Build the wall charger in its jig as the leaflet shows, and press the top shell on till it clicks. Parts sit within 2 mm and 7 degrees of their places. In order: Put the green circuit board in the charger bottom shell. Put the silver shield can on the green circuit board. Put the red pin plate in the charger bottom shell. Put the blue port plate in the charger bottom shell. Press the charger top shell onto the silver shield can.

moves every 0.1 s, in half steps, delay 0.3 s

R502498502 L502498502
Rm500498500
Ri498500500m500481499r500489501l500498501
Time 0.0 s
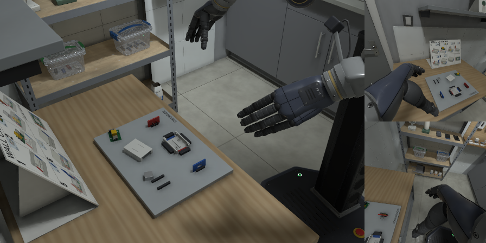C539 R504637514471589466464523590096t515488623i521606624m504606625r487607622l472604602e525597581 L538621406459575552583507555096t515512623i521394624m504394625r487393622l472396602e617653394

R502500500i496500500m500456485r500458494l502476507
Ri495500500m502445462r502437467l506446496 L502500500
Rm502459456r503449447l507439468
Ri498500500m502482469r502476457l505461455
Rl501488464
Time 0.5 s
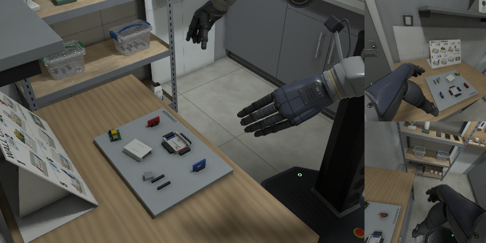C539 R504637514471589466464523590086t515488623i518605624m504572617r487577620l473589608e525597581 L538620406460575552583507555096t515512623i521394624m504394625r487393622l472396602e617653394

Rm500499494r500500496l500500486
Rm500500495r500500498l501500497
Rr500500498l501500498 B502498505
Rr500500498 B508494517
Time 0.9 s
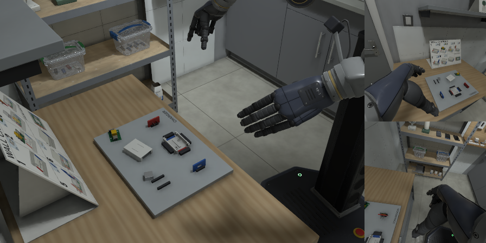C539 R504637514471589466464523590072t515488623i516605624m506544579r490539571l478538564e525597581 L538621406460575552583507555096t515512623i521394624m504394625r487393622l472396602e617653394

Rr500500498 B515489533
Rr500500498l500501499 B522485547
B527481558
Rr500501499l500501499 B531479565
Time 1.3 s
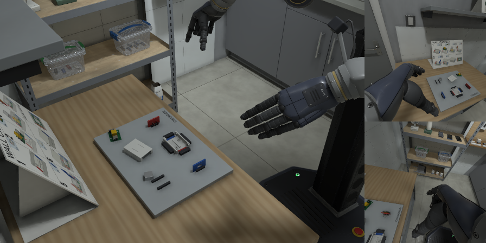C539 R502637510472589465460523589072t515488623i515605624m506544574r490539569l479538561e522597579 L540620403458575550581507558096t515512623i521394624m504394625r487393622l472396602e618653394

Rr500501499 B532479568
B531480566
B527481560
B522484550
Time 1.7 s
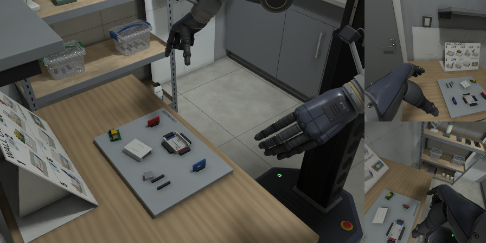C539 R487637487480589460445523580072t515488623i515605624m506544574r490539567l479539560e498597561 L544621389450575542570507571096t515512623i521394624m504394625r487393622l472396602e623653395

B516489536
B509494519
hold
hold
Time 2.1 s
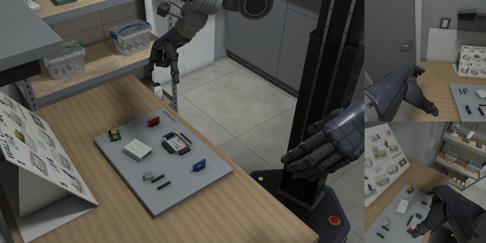C539 R479637465487590457432523570072t515488623i515605624m506544574r490540567l479539560e475597537 L551621377443575533557507582096t515512623i521394624m504394625r487393622l472396602e629653396

hold
hold
hold
R486506502500494500500t500504501i500496501
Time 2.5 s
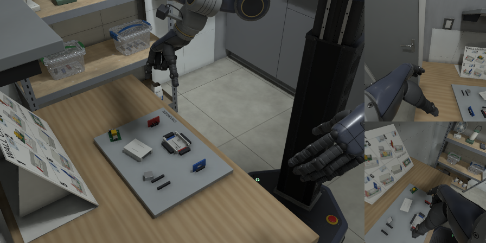C539 R479637462487589457431523569072t515488623i515605624m506544574r490540567l479539560e472597532 L553620376442575532555507583096t515512623i521394624m504394625r487393622l472396602e630653397

R471512507502488502500t500512501i500489501e506492535
R449524513503476506500i500489501e514486558
R429536514505462507500t500513500i500487500e518504578
R413552515505448507500t500512500i500487500e524532589
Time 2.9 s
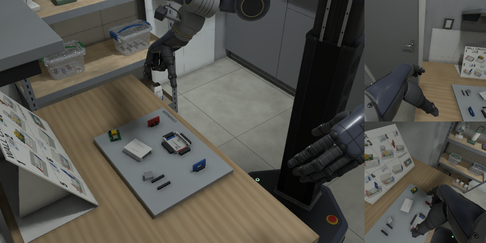C539 R477638462488590457429523567068t515490624i516603625m506544574r490540567l479539560e472597534 L553621376442575532555507583096t515512623i521394624m504394625r487393622l472396602e630653397

R405564515506440511500t500514500i500487500e528556589
R407572516504434513500t500514500i500488500
R415578515503430516500t500513499i500488499m500500499r500500498l500500499
R427586513501430516500t500501500i500498500m501500500r500500499e536558557
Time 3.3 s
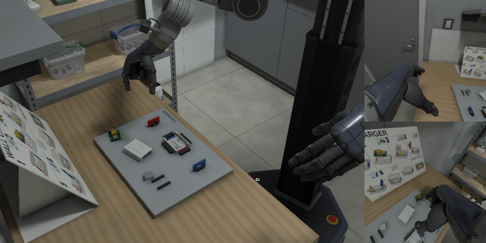C539 R461648465498591459411517542043t515507624i516585625m506544574r490540567l479539560e476599549 L553621376442575532555507583096t515512623i521394624m504394625r487393622l472396602e630653397

R437592511501434516500t500501500i500499500m500500501e529548540
R457582508498448514500t501514498i501484497m500500499r500501499l500500499e518536519
R476564504498466511500t500501500i499500500m499500500r500500501l500500501e512532512
R490544504497480507500r500500501e507524503
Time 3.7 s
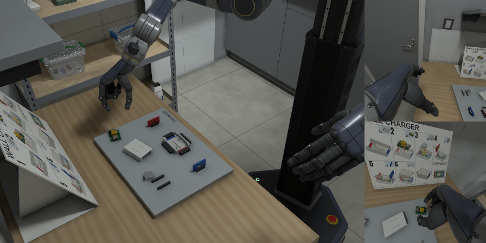C539 R443666467509592463400507493027t515518624i516575625m506544574r490540566l478539559e483612565 L553620376442575532555507583096t515512623i521394624m504394625r487393622l472396602e630653397

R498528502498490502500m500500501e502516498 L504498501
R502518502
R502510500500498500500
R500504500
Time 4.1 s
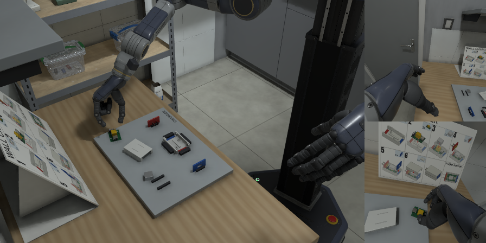C539 R438679468512593464405500469024t515520624i515574625m506544574r490540566l478539560e486618568 L552621376442575532555507583096t515512623i521394624m504394625r487393622l472396602e630653397

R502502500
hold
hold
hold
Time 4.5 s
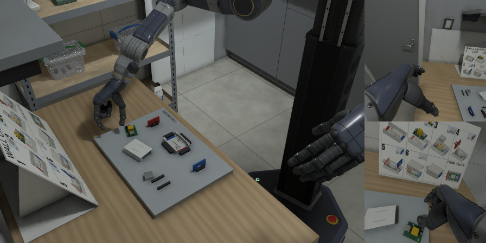C539 R438681468512593465405500468027t515518624i515576625m506543574r490540566l478539560e486620567 L553620376442575532555507583096t515512623i521394624m504394625r487393622l472396602e630653397

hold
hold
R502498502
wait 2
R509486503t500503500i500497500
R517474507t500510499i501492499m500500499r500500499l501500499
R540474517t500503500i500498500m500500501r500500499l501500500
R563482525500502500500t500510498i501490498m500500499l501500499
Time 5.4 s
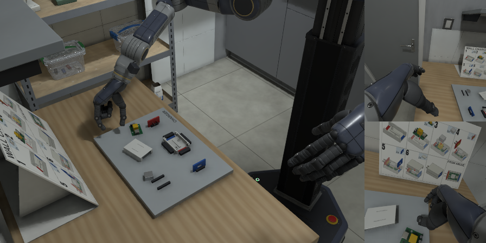C539 R439681468512593465405500468027t515518624i515576625m506543574r490540566l478539560e486620568 L553620376442575532555507583096t515512623i521394624m504394625r487393622l472396602e630653397

R565496525t500497501i500501501m500500501r500500501l500499500e530506531
R554510521i500502501l500499500e527510526
R535518512l500500501e517514513
R517518505e509516506
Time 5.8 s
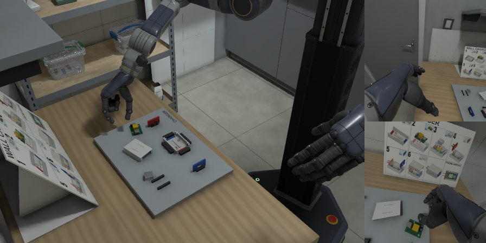C539 R446677472512593465405500469017t515525624i515570625m506543574r490540566l479539559e491619573 L553621376442575532555507583096t515512623i521394624m504394625r487393622l472396602e630653397

R506516501e502512500
R502510502r500500499e500506498
R502506502e500504500
Re500504498
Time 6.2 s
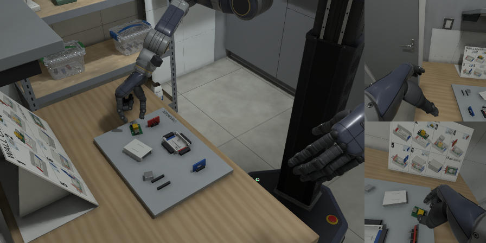C539 R454680474512593465405500469021t515522625i515572626m506543575r490540567l479539560e495622577 L553621376442575532555507583096t515512623i521394624m504394625r487393622l472396602e630653397

hold
hold
R502510500t500506500i500495500
R502518500498500502500
